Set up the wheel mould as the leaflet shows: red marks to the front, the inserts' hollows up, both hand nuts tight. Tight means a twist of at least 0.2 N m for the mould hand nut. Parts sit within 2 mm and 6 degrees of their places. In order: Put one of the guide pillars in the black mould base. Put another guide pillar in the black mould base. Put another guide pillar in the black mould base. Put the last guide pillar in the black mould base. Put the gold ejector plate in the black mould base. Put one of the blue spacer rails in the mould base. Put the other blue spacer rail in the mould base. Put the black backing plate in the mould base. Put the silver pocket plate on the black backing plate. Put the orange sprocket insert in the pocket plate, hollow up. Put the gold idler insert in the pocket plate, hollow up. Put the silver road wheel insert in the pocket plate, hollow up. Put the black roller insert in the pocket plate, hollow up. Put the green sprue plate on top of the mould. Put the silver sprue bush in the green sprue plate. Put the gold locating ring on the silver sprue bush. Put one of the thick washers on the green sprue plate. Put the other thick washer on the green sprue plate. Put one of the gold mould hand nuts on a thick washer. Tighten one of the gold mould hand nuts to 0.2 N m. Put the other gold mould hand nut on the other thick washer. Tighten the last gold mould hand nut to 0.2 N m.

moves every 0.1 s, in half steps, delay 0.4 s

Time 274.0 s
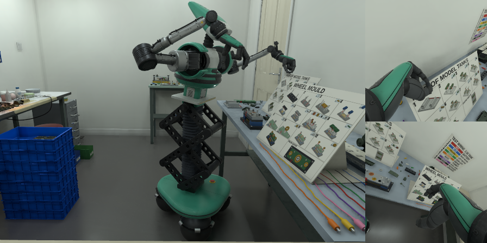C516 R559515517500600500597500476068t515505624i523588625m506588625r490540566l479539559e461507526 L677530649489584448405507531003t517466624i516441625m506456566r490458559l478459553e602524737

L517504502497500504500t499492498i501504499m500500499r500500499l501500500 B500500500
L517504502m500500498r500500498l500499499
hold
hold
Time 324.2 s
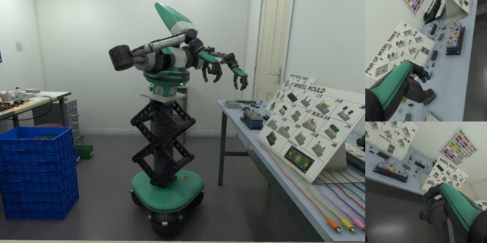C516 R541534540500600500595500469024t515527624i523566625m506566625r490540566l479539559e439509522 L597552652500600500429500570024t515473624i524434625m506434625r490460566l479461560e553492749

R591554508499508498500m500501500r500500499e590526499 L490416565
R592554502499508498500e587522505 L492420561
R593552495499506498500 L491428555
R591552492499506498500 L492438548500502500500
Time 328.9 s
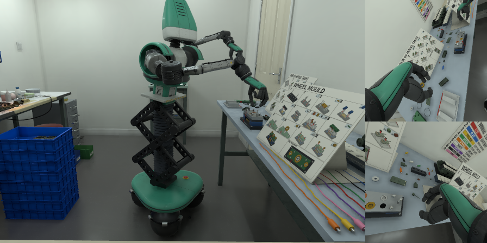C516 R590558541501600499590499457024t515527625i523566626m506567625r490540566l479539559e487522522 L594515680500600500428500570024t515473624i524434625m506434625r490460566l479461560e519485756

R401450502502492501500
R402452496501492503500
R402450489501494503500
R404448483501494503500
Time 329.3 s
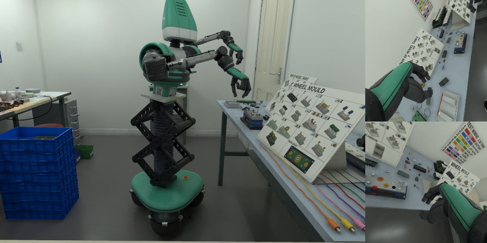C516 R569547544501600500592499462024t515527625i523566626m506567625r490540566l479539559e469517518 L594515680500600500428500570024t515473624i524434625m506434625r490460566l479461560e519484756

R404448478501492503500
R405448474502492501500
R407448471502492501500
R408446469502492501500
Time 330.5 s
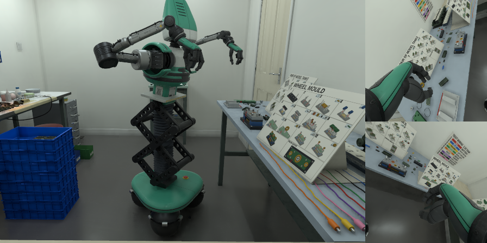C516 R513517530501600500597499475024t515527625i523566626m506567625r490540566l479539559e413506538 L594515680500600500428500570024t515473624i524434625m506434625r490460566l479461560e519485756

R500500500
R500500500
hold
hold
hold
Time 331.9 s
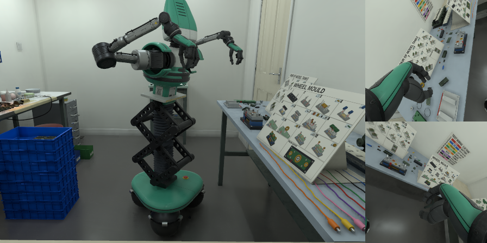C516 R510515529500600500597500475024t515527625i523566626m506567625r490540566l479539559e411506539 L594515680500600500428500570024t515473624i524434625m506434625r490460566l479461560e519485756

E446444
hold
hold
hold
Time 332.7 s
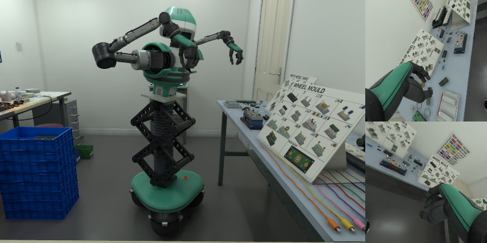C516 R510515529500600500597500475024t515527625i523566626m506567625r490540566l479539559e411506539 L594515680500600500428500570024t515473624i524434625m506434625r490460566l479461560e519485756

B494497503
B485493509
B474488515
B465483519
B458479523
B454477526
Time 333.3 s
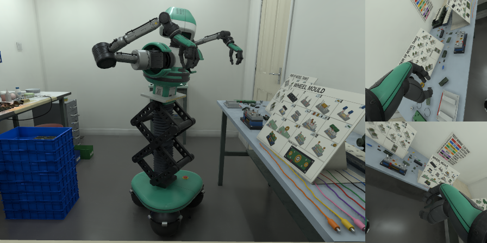C516 R510516530500600500597500476024t515527625i523566626m506567625r490540566l479539559e409506539 L593516681500600500428500569024t515473624i524434625m506434625r490460566l479461560e515485757

R500500498 B452477527
B453477527
B456478525
B461481522
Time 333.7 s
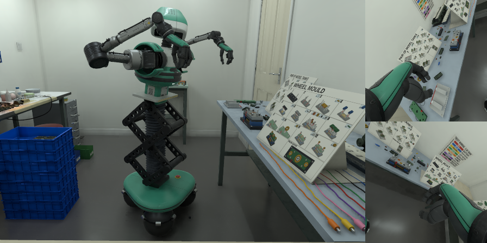C516 R498515533500600500598500482024t515527625i523566626m506567625r490540566l479539559e397506535 L572515689500600500424500565024t515473624i524434625m506434625r490460566l479461560e488484760

B469485517
B479490512
B490495506
B492498504
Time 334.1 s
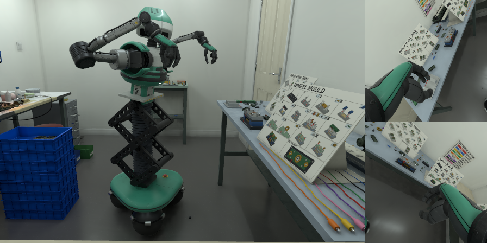C516 R485515535500600500599500490024t515527625i523566626m506567625r490540566l479539559e385506530 L546515697500600500419500558024t515473624i524434625m506434625r490460566l479461560e458485761

B483496508
B469492515
B458488522
B449485526
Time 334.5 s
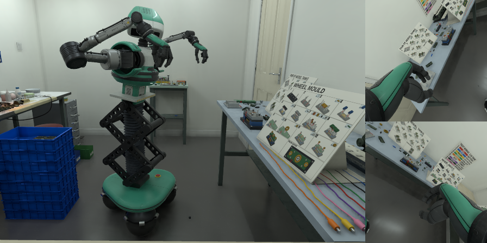C516 R479515536500600500600500493024t515527625i523566626m506567625r490540566l479539559e381506529 L536515699501600500417501556024t515473624i524434625m506434625r490460566l479461560e449485761

B444483529
B443483529
B446485528
B453487525
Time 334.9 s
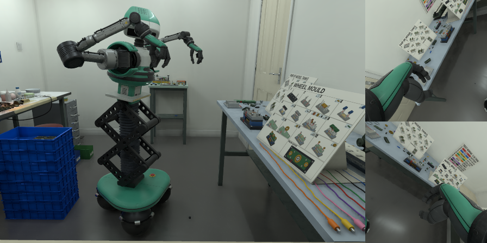C516 R471515540500600500600500498024t515527625i523566626m506567625r490540566l479539559e370506527 L519515706500600500414500552024t515473624i524434625m506434625r490460566l479461560e424484763

B462489520
B474492513
B488497506
B496499502
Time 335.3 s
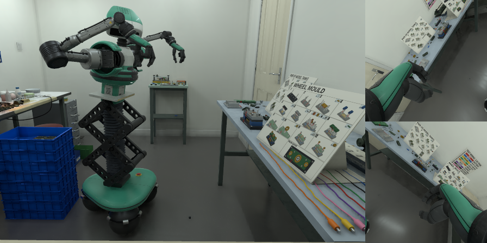C516 R454515544500600500600500507024t515527625i523566626m506567625r490540566l479539559e357506523 L488515714500600500410500544024t515473624i524434625m506434625r490460566l479461560e390485763

R512502503 B496500502
B494500503
B492500504
B491499504
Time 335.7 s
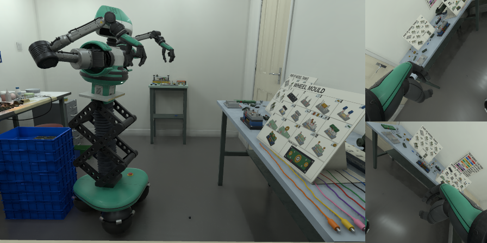C516 R447515545501600500600499510024t515527625i523566626m506567625r490540566l479539559e352506522 L475515716501600500409501541024t515473624i524434625m506434625r490460566l479461560e380485762

B492499504
B494499503
B495500503
hold
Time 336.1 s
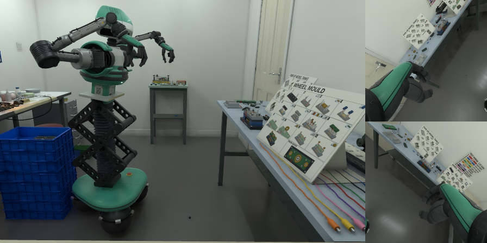C516 R446515547500600500599500511024t515527625i523566626m506567625r490540566l479539559e350506522 L473515717500600500408500540024t515473624i524434625m506434625r490460566l479461560e375484762

hold
hold
hold
hold
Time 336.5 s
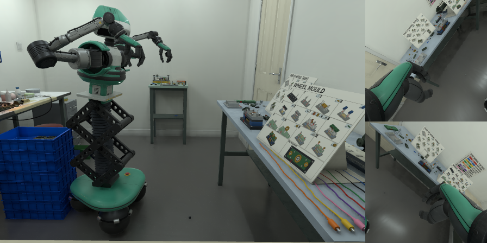C516 R445516548500600500599500512024t515527625i523566626m506567625r490540566l479539559e349506522 L470515718500600500408500539024t515473624i524434625m506434625r490460566l479461560e372485763

hold
hold
hold
hold
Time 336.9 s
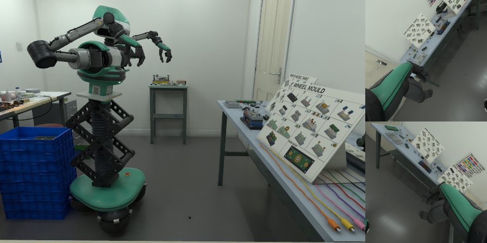C516 R445515548500600500599500512024t515527625i523566626m506567625r490540566l479539559e349506522 L470515718500600500408500539024t515473624i524434625m506434625r490460566l479461560e372485763

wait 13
R500502500 L500502500
R500510500e496502503 L500510500e505518504
R503522499e495506506 L502522501e511536505
R504532502e494516508 L503532499499500502500e512550503
R504542502501500503500e493526510 L503540499e509554500
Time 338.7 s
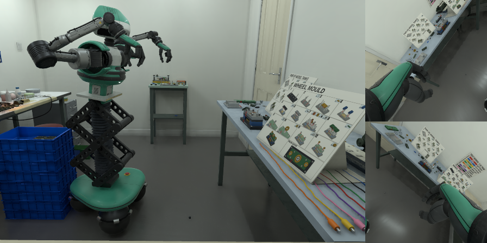C516 R445515548500600500599500512024t515527625i523566626m506567625r490540566l479539559e349506522 L469515718500600500408500539024t515473624i524434625m506434625r490460566l479461560e372485763

R503550499e490528513 L503550499e505556498
R501548498e489530515 L502548501e504552497
R500540500e492532512 L500542500e504548495
R500534500e498534510 L500536500e504546495
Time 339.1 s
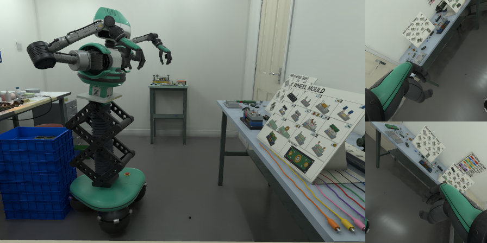C516 R445521548500600500599500512024t515527625i523566626m506567625r490540566l479539559e348509524 L470521718500600500408500539024t515473624i524434625m506434625r490460566l479461560e374494763

R500534500e500536509 L500534500e505546494
R500538500e499538511 L500538500501500503500e503548493
R500542500e498542513 L500542500e505554494
R500542500e502544510 L500540500e505558494
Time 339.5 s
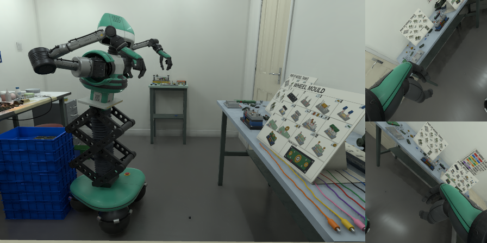C516 R446531548499600500599501512024t515527625i523566626m506567625r490540566l479539559e346516526 L470531718499600500408500539024t515473624i524434625m506434625r490460566l479461560e375505763

R500538500e505544509 L500536500e503554493
R500538500e504542511 L500538500e502554492
R500538500e504546511 L500540500e504556491
R500540500e506550510 L500540500e506560492
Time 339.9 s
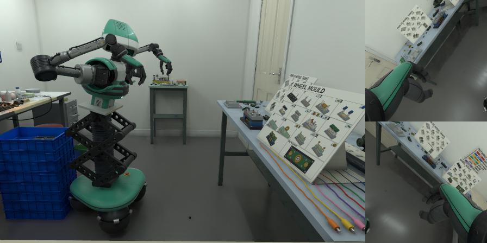C516 R446540548499600500599501512024t515527625i523566626m506567625r490540566l479539559e346525529 L470540718499600500408499539024t515473624i524434625m506434625r490460566l479461560e375516761

R500542500e506550510 L500540500e506562492
R500542500e506550510 L500540500e506562492
R500538500e506552510 L498540499e506560492
R500540500e507554508 L498540499e506562492
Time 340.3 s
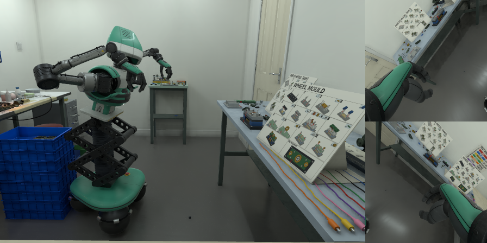C516 R446549548499600500599501512024t515527625i523566626m506567625r490540566l479539559e346535531 L470549718499600500408499539024t515473624i524434625m506434625r490460566l479461560e376529759

R498540499e507554508 L500538500e506562492
R497538501e509554509 L499536502e508564493
R497536501e509556509 L497536501500500500500e510568494
R497532501e513558506 L497532501e512568494
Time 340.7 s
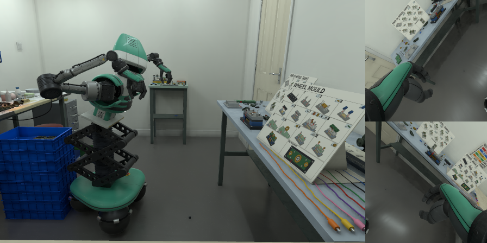C516 R446558548499600500599501512024t515527625i523566626m506567625r490540566l479539559e347547533 L470558718499600500408499539024t515473624i524434625m506434625r490460566l479461560e377542758

R497524501500500500500e516558503 L496524500498500499500e516566494
R496514500e511544501 L496514500e512550497
R496504500501500498500e504522500 L496504500501502498500e508526502
hold
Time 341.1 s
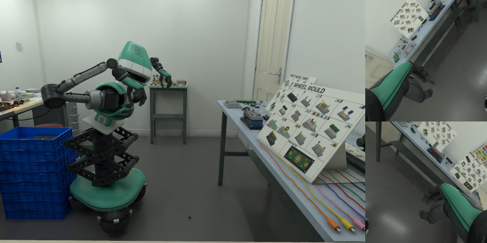C516 R446566548499600500599501512024t515527625i523566626m506567625r490540566l479539559e349559535 L470566718499600500408499539024t515473624i524434625m506434625r490460566l479461560e379556756

R498502499500500500500 L497502501500500500500
hold
hold
Lt507507500i497493500m498494500r500503495l501501495
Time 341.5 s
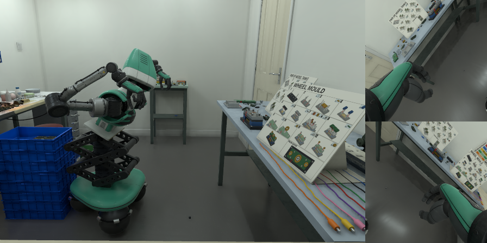C516 R445568548500600501599499512024t515527625i523566626m506567625r490540566l479539559e350565535 L470568718501600500408501540024t515473624i524434625m506434625r490460566l479461560e381563756

Lt513523500i497486501m498489501r500502494
Lt512525501i497484501m498485503r500502494
Lt511526499i499485500m500485502
Lt511525495i501485499m500485501
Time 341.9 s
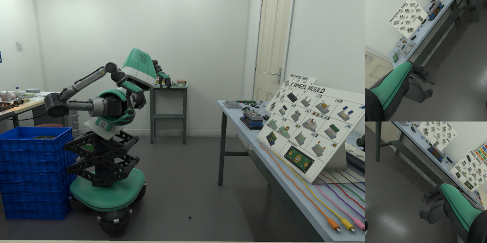C516 R445568548500600500599500512024t515527625i523566626m506567625r490540566l479539559e350565535 L469568719500600500408500539024t515473624i524433625m506434625r490460566l479461560e381563756

Lt511523493i502485498m500484500r500500499
Lt511520492i502485498m500484500
Lt510516491i502485497m500484499
Lt513510492i502485496m500484498
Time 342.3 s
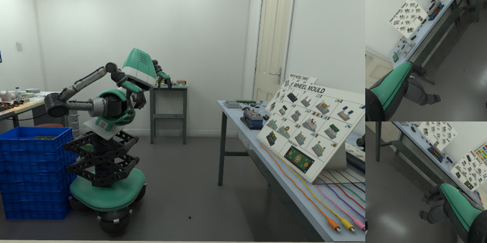C516 R445568548500600500599500512024t515527625i523566626m506567625r490540566l479539559e350565535 L469568719500600500408500539071t530502625i521415626m504416628r490462560l479462555e381563756

Lt514507491i501485494m500484496
Lt515503492i501486493m500485495
Lt512502493i501487493
L503502499t509500496i501487492
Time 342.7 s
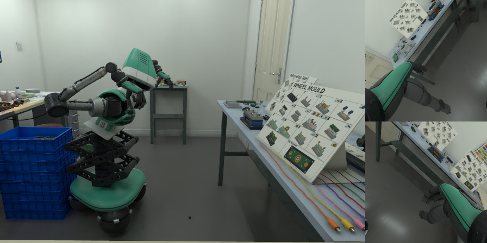C516 R445568548500600500599500512024t515527625i523566626m506567625r490540566l479539559e350565535 L469568719500600500408500539096t544524616i523395623m504396627r490462559l479462554e381563756

L517510492501498503500t507500497i501487492
L532520484500496504500t508499497i501489492
L550532475499494506500t512498493i501492492
L562542472500492509500t513500491
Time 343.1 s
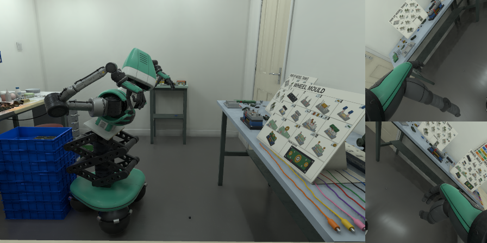C516 R445568548500600500599500512024t515527625i523566626m506567625r490540566l479539559e350565535 L469568719500600500408500539096t562528607i525377615m504379622r490462559l479462554e381563756

L566548469500490509500t512501490i501495495
L563550470500490509500t510499493
L558550470500490509500t511498491
L555550473500490509500t511498491i500496495
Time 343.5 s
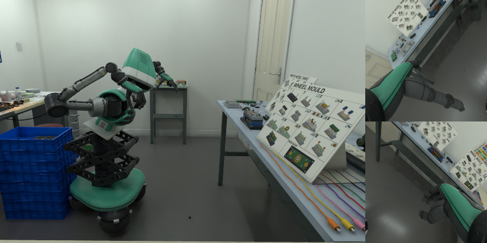C516 R445568548500600500599500512024t515527625i523566626m506567625r490540566l479539559e350565535 L478574715496600500407497536096t574525602i526365606m504378622r490462559l479462554e390557759

L551552476500490509500t511499488i500496494
L547552476501490507500t511499487
L544552477501490507500t509501486i501495495
L542554478500492509500t509499487i501496494
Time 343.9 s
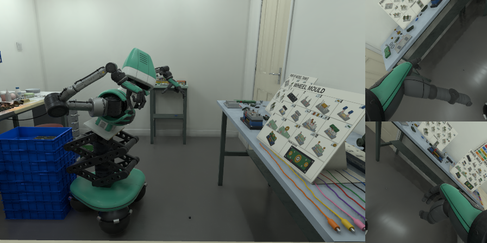C516 R445568548500600500599500512024t515527625i523566626m506567625r490540566l479539559e350565535 L490584709488599499405489529096t589520593i527360601m504378622r490462559l479462554e406551762

L536556480500490509500t508498487i501496495
L533558482500490509500t507497490i500501500
L527558484500490509500t507497488
L525558485500490509500t506497488
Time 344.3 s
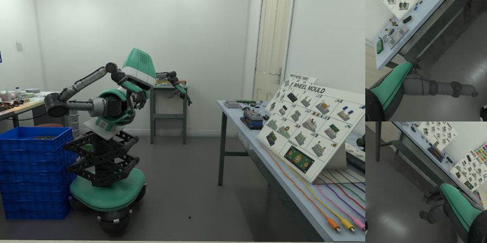C516 R445568548500600500599500512024t515527625i523566626m506567625r490540566l479539559e350565535 L500596705481598499404482523096t602516579i527357597m504378622r490462559l479462554e422554764

L522558486501490507500t506498485
L518558486501492507500t506498484
L513560486501492507500t505495486
L510562489500490509500t504496487
